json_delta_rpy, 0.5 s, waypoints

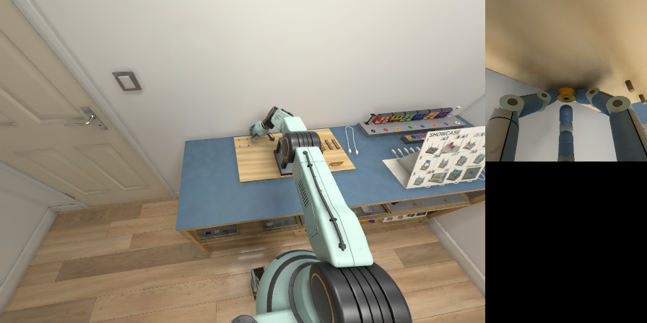R 787 35 33, 38 37 -85, -29 92 27, 19, tips 0 -20 146, 16 12 146, -10 6 144. Base. Head -7 53. Camera 42 200 764, 60 -8 -80, -13 -99 0

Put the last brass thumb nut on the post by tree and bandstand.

{"arm": {"position": {"x": -18.8, "y": -14.3, "z": 121.9}, "rotation": {"roll": -0.5, "pitch": -0.1, "yaw": -0.1}, "grip": 0.03, "thumb": {"thumb_x": 0.0, "thumb_y": 4.3, "thumb_z": -1.6}, "index": {"index_x": -3.3, "index_y": -6.7, "index_z": -2.0}, "middle": {"middle_x": -0.1, "middle_y": 0.1, "middle_z": 0.1}}, "base": {"forward": 0.0, "left": -0.2, "turn_left": 0.0}}
